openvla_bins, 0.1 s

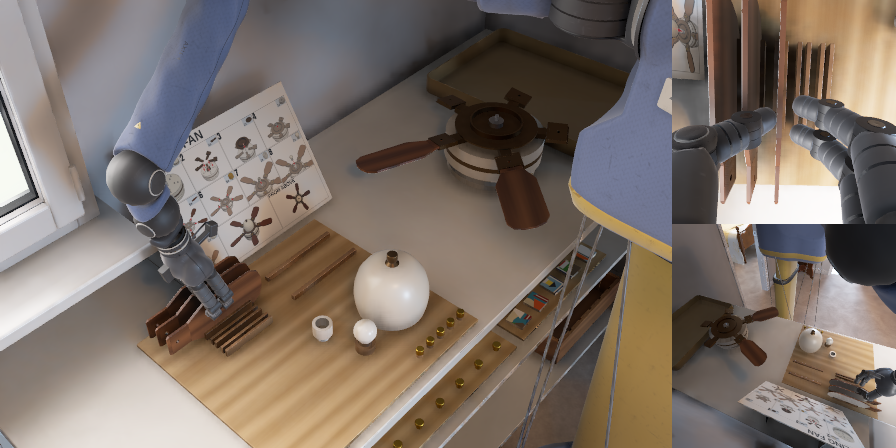R -242 144 1494, 21 61 76, 71 44 -54, 14, tips 0 -19 176, 15 17 178, -15 17 178. Base. Camera 1996, -3 -75 -66

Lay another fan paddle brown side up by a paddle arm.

128 129 129 128 128 128 23 128 128 128 128 128 128 128 128 128 128 128 128
